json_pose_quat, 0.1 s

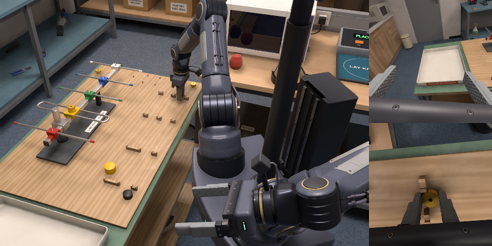R 51 -659 33, 0 0 -100, 57 82 0, 27. L 294 255 422, 84 -44 -31, -52 -81 -27, 110. Base. Camera 435 667 972, -23 -75 -62, -96 28 1
{"right": {"position": [0.051, -0.659, 0.033], "rotation": [0.002, 0.300, 0.954, 0.002], "gripper": 0.027}, "left": {"position": [0.294, 0.255, 0.422], "rotation": [0.058, 0.750, -0.302, 0.585], "gripper": 0.110}, "base": [0.000, 0.000, 0.000]}

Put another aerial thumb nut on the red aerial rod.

{"right": {"position": [0.055, -0.658, 0.057], "rotation": [0.002, 0.292, 0.956, 0.002], "gripper": 0.000}, "left": {"position": [0.293, 0.254, 0.422]}}
